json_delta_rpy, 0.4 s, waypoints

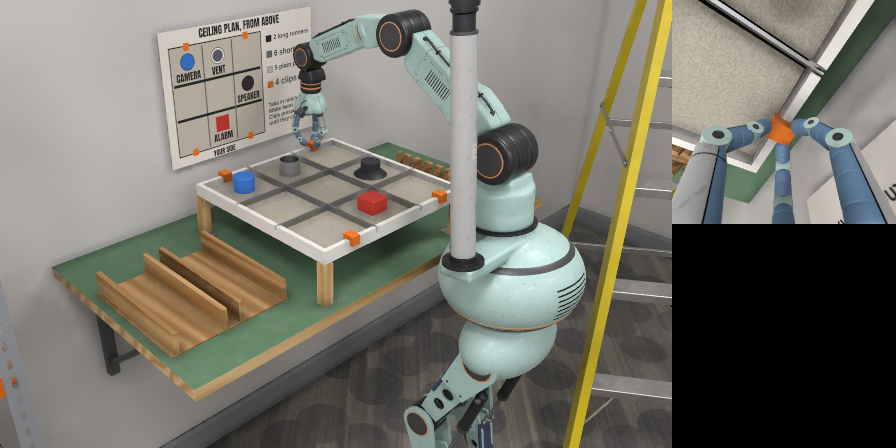R 627 8 151, 3 0 -100, 100 1 3, 24, tips 0 -24 146, 17 8 147, -16 8 147. Base. Camera -818 1279 891, 64 -61 -47, -69 -73 0

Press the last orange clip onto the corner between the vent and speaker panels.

{"arm": {"position": {"x": 0.4, "y": -0.8, "z": -7.4}, "thumb": {"thumb_x": 0.0, "thumb_y": 31.2, "thumb_z": -17.7}, "index": {"index_x": -39.7, "index_y": -21.6, "index_z": -34.7}, "middle": {"middle_x": 39.8, "middle_y": -20.9, "middle_z": -34.8}}, "base": {"forward": 0.0, "left": 0.1, "turn_left": 0.0}}
